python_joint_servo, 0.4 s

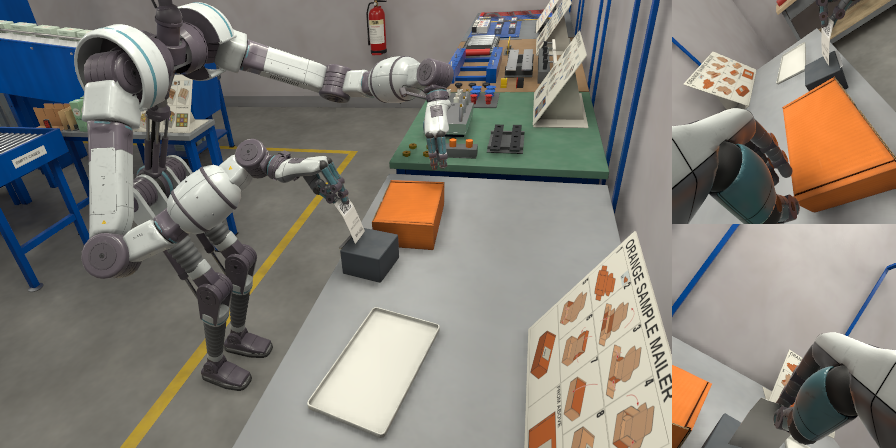R joints 26 36 -21 132 -18 -64 51, 669 -239 985, 64 -10 -76, 75 -12 65, 0, tips 21 50 152, 25 66 154, 9 55 80. L joints 80 29 -49 74 80 -74 -46, 848 107 950, 7 1 -100, -26 97 -1, 25, tips 22 -36 153, 30 -80 154, 6 -81 154. Torso joints 491. Base. Camera 1089 -1250 1565, -34 79 -51, 93 34 -10
right.servo_j([0.459, 0.630, -0.360, 2.308, -0.318, -1.110, 0.896])
right.gripper.move(0.000)
right.move_thumb(0.021, 0.050, 0.152)
right.move_index(0.025, 0.066, 0.154)
right.move_middle(0.009, 0.055, 0.080)
left.servo_j([1.390, 0.506, -0.848, 1.294, 1.388, -1.284, -0.806])
left.gripper.move(0.025)
left.move_thumb(0.022, -0.036, 0.153)
left.move_index(0.030, -0.080, 0.154)
left.move_middle(0.006, -0.081, 0.154)
torso.move(0.491)
base.move(0.000, 0.000, 0.000)

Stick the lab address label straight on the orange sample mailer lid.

right.servo_j([0.476, 0.637, -0.357, 2.340, -0.292, -1.151, 0.880])
right.move_thumb(0.023, 0.060, 0.149)
right.move_index(0.027, 0.056, 0.151)
left.move_thumb(0.022, -0.036, 0.154)
left.move_index(0.030, -0.081, 0.155)
